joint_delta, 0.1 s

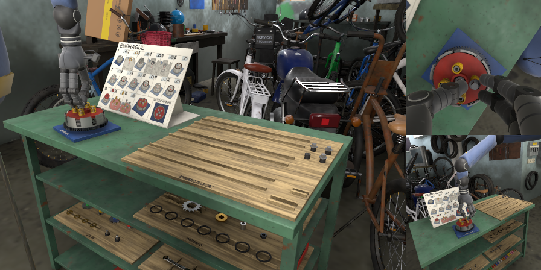R joints 96 4 -115 92 -65 4 -8, 717 145 117, 1 0 -100, -100 -10 -1, 18, tips 0 -21 176, 15 20 178, -15 19 178. Torso joints 790. Base. Camera -171 -511 403, 90 24 -37, 25 -97 0

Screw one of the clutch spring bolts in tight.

R522489468504535521255501t500500500i500500500m500500500 B500500500
